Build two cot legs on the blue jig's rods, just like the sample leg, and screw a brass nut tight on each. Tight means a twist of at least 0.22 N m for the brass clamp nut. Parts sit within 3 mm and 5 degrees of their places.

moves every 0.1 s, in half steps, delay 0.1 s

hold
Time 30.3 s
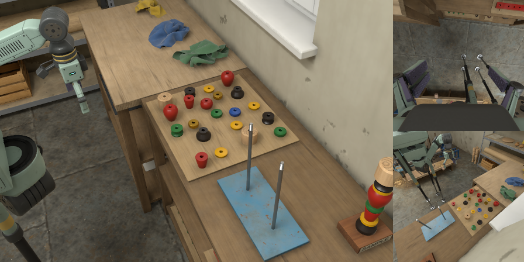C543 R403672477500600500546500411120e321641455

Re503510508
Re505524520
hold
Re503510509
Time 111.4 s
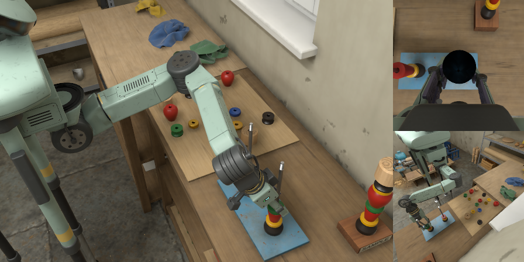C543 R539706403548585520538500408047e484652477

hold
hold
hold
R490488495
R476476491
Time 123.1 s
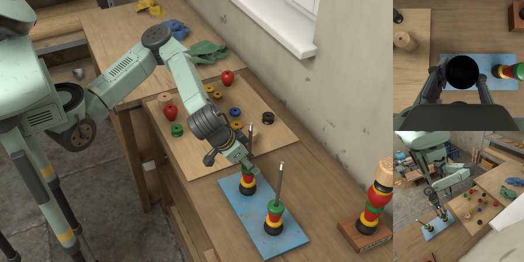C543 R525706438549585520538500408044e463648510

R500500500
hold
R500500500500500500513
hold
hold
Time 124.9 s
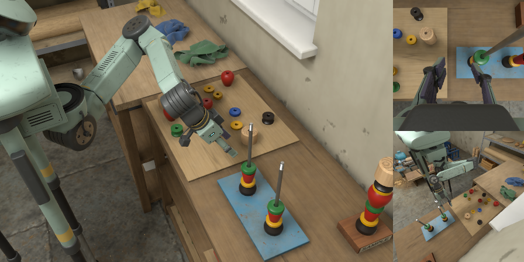C543 R508698455549585519538499407057e439648528

R479510611
R485508609501498502511
R488508610e398540536
R491510613e402546528
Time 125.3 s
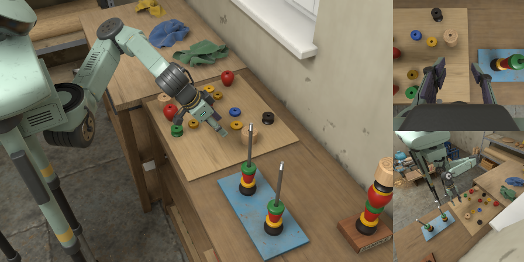C543 R504699476548586519538499408059e421654536

R497510611
R500508610
R505508611
R507508612
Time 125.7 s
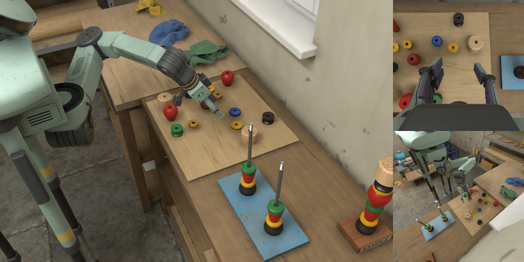C543 R502701500548586519538500408068e401663541

R509508611501500502500
R510508613e468528500
R510508609e475524500
R509508611e483522500
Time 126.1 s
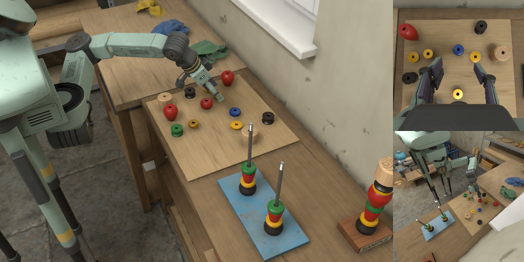C543 R504703527547586519538500407068e390670541

R509508609e489516500
R510510609
R511508611
R510508609
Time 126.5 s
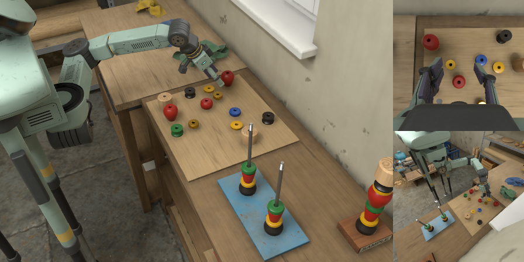C543 R505705551547586519538500407068e389673541

R514518601
R521528584
R523532553
R519530525501498502500
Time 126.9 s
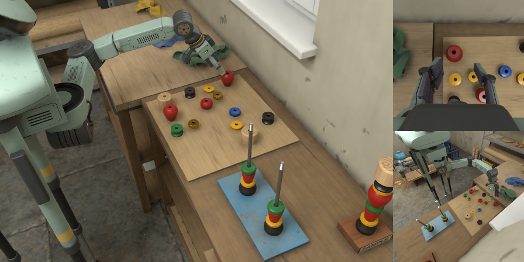C543 R508710572547586519538500408068e394676541

R512518504
R506506498502500499500
hold
hold
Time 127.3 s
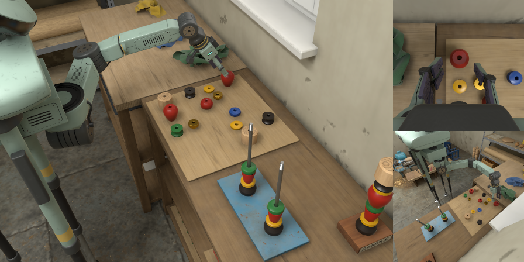C543 R510713573546587519538500408068e395677541

hold
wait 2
R507512502
R517526505
R526542508
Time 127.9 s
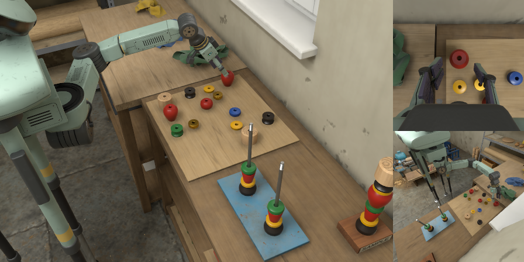C543 R511714573546586519538500408068e396677541

R529548509
R522540509
R515526505500500500477
R505512502
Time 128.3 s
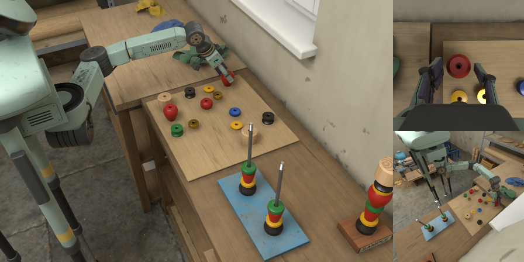C543 R516724575546587519538500408068e401681541

R502504499
hold
hold
hold
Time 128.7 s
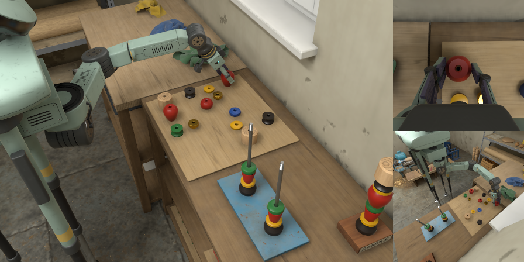C543 R517725576546587519538500408054e402682541

hold
hold
R500484500
R501464497
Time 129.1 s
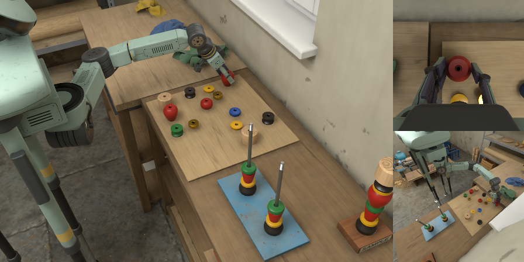C543 R517725576546587519538500408054e402681541

R502438482e504478501
R504422463e503466501
R507428434e504462501
R509442412
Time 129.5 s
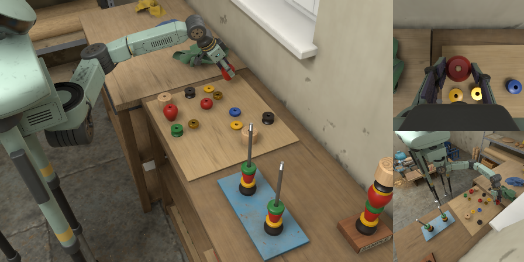C543 R517713572546586519538500408054e402676541

R512452401
R511456399
R511458399
R511458399
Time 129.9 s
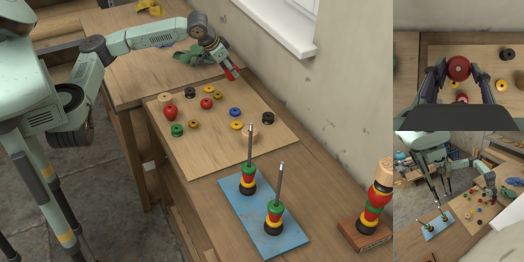C543 R520701549546586520539501408054e404667541

R511458397
R511456399
R511456399e539468491
R510458401e543470489
